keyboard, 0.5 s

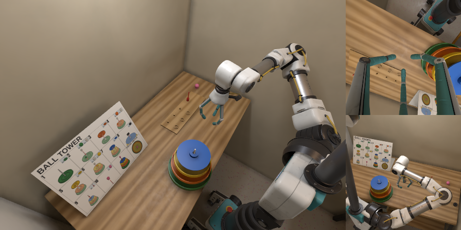R 230 681 568, 0 100 5, -63 4 -78, 50, tips 0 -32 199, 27 16 199, -27 16 199. Base. Camera 862, 4 76 65, 100 -5 0

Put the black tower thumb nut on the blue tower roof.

> d49 f24 w91 i2 e20
